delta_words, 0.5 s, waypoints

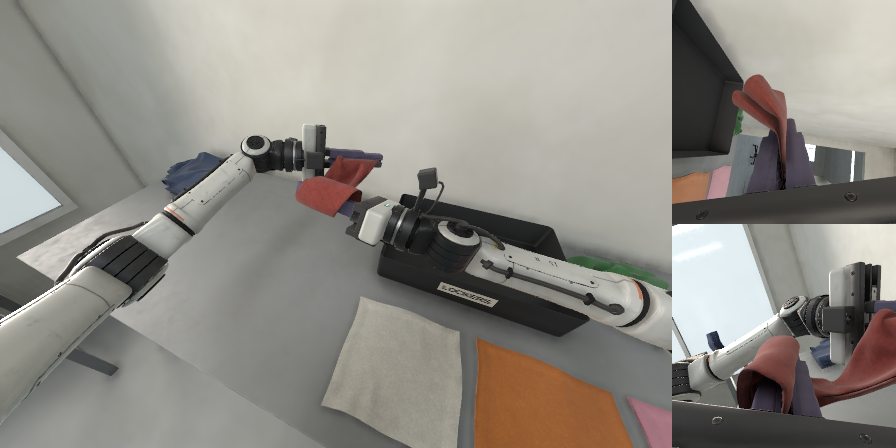R -56 235 347, -87 -5 50, 42 45 78, 5. L 91 242 472, 99 10 9, 7 -96 26, 4. Base. Head 6 43. Camera 565, 0 68 73, 100 0 0

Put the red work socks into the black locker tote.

R right 0 open 1 L left 24 up 95 near 40 tipaway 33 cw 6 tipleft 2 close 4 E501500
